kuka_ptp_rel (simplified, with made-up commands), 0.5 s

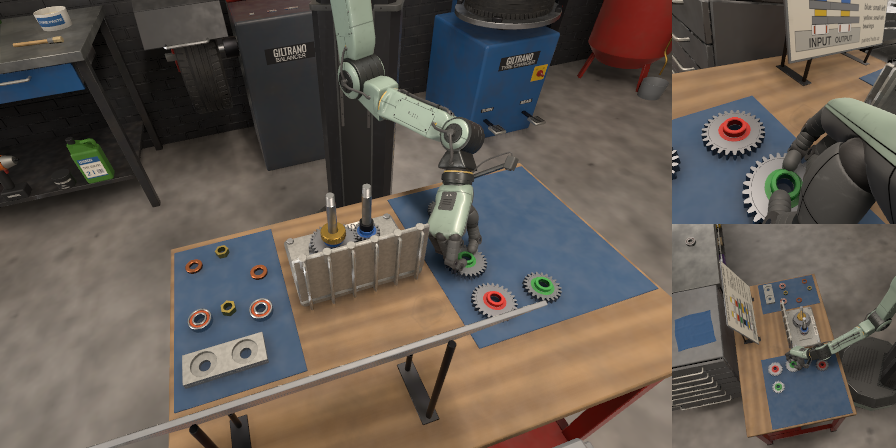R joints -49 5 88 -33 -65 90, 516 359 19, 18 37 -91, 89 -46 -1, 13, tips 22 32 130, 24 77 131, 8 52 79, -13 49 71. Torso joints 708. Base. Camera 1082 241 666, -68 -20 -70, -23 97 -6

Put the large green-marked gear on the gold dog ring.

PTP_REL {A1 1.49, A2 -1.75, A3 15.87, A4 4.59, A5 -10.35, A6 -11.23}
GRIP(0.0)
SET_middle({middle_x 0.0, middle_y 1.7, middle_z -3.1})
SET_ring({ring_x 0.0, ring_y 0.9, ring_z -2.5})
